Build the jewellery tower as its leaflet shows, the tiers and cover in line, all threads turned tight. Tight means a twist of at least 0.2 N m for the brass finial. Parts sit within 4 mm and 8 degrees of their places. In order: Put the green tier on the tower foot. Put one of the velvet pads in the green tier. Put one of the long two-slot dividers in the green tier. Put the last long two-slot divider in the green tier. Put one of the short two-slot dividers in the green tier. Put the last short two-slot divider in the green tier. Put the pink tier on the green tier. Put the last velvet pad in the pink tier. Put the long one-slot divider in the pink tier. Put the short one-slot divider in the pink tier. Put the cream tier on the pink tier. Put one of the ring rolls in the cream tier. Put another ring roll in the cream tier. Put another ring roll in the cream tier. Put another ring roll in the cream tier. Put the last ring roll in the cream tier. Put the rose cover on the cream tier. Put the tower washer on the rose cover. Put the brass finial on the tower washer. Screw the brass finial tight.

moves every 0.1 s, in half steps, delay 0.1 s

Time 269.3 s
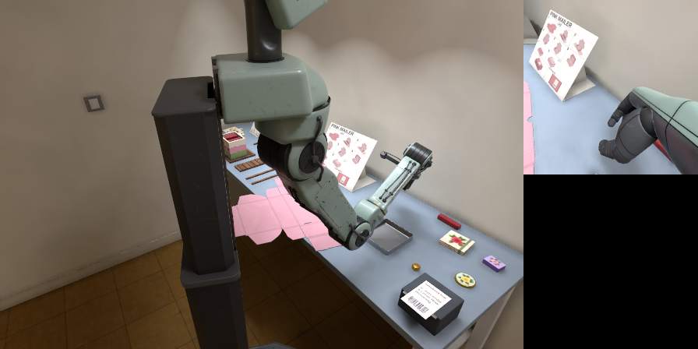C530 R622678505474596512562507578018t520530649i520582650m508552590r487549580e558658427

R590502454509528500500
R589502453509530500500
R589500453509530500500
R588500455509528500500
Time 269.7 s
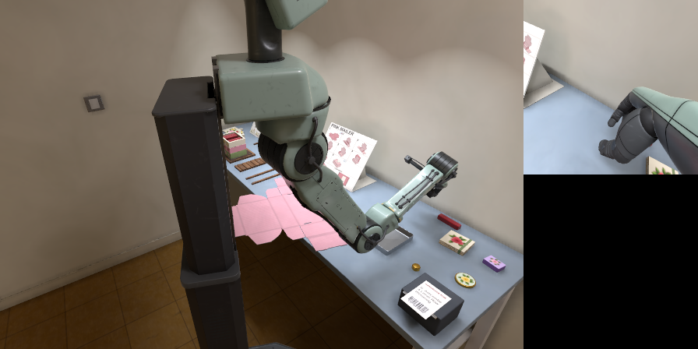C530 R645678494477594525579503561018t520530649i520582650m508552590r487549580e566655421

R584502458509528500500
R576500461509526500500
R556500471505518498500
R535500483503512499500
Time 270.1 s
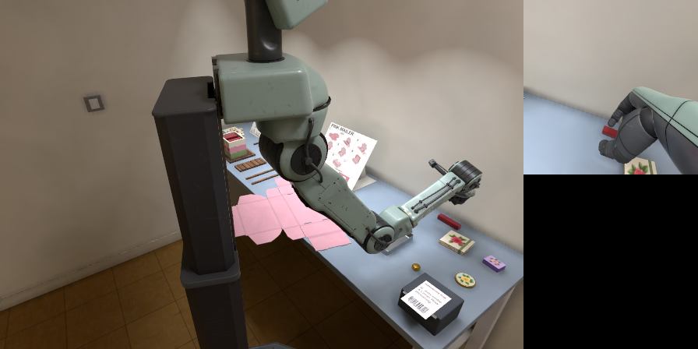C530 R661678487481592535589501546018t520530649i520582650m508552590r487549580e571653418

R517500493501506498500
hold
hold
hold
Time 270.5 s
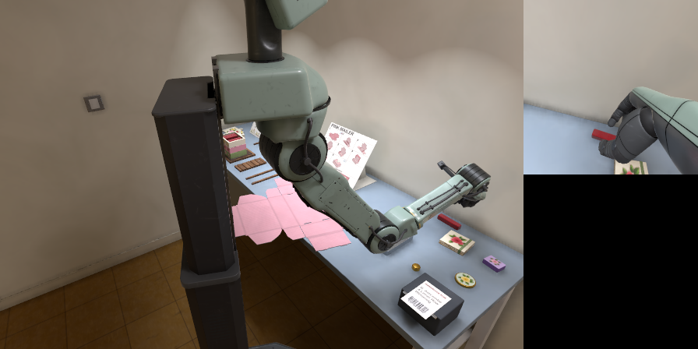C530 R666678484483591537591500541018t520530649i520582650m508552590r487549580e572652417

hold
R505510504
R514524509
R524540514
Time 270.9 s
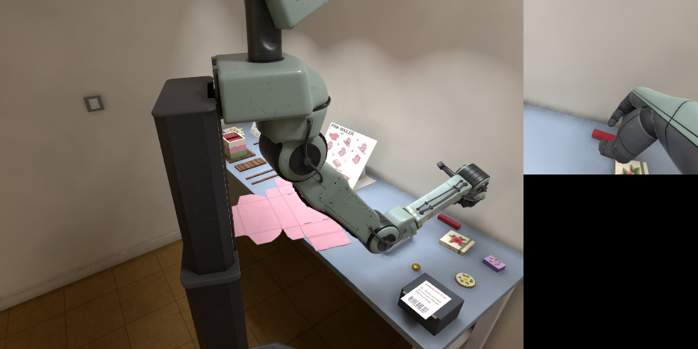C530 R666679485483591537591500541018t520530649i520582650m508552590r487549580e572652417

R531550519
R531552519
R528550516
R518538509
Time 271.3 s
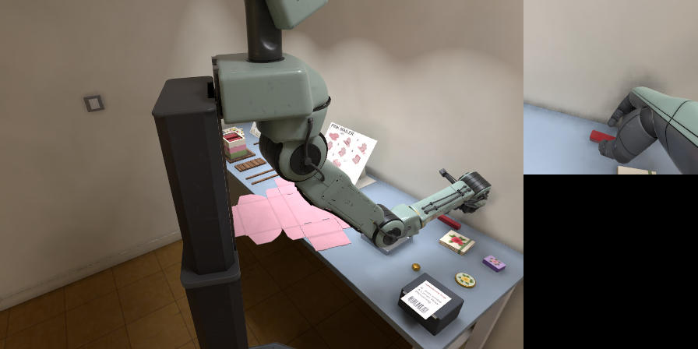C530 R672689488483591537591501542018t520530649i520582650m508552590r487549580e577648420

R505526503
R500514500
hold
hold
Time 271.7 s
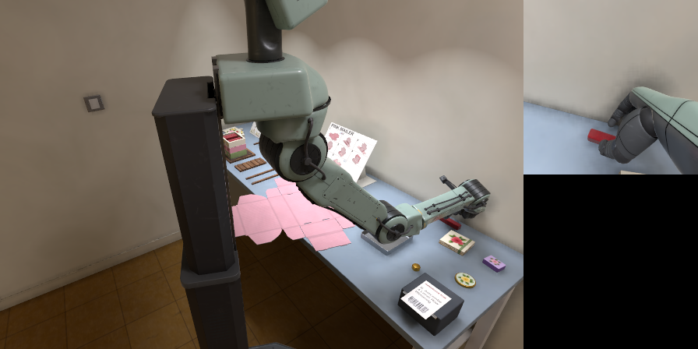C530 R674696490483591537591500541018t520530649i520582650m508552590r487549580e578646420

hold
hold
R502512501
R502526501
R502530501
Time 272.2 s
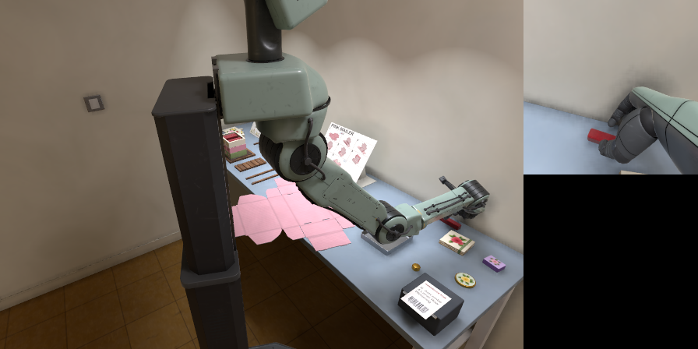C530 R674697490483591537591500541018t520530649i520582650m508552590r487549580e578646420

R501524498
R501514498
hold
hold
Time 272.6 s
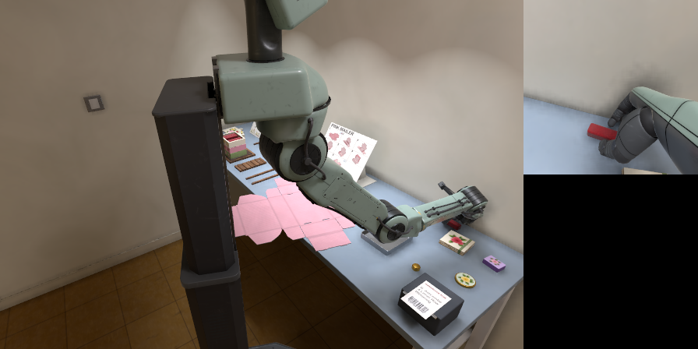C530 R675702490483591537591500541018t520530649i520582650m508552590r487549580e579645421

Rt499501500i500498500
Rt499504500i500495500
hold
Rt500504500i501495500
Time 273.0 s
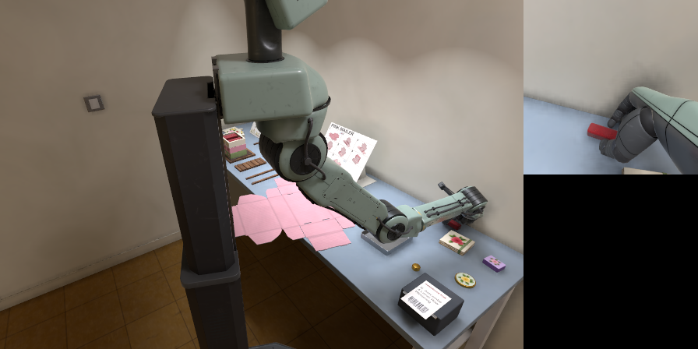C530 R675702490483591537591500541013t519533649i520578650m508552590r487549580e579645421

Rt500504500i500495500
Rt500504500i500495500
Rt500499500i500499500
Rt501503499i501496498m500500499r500500499
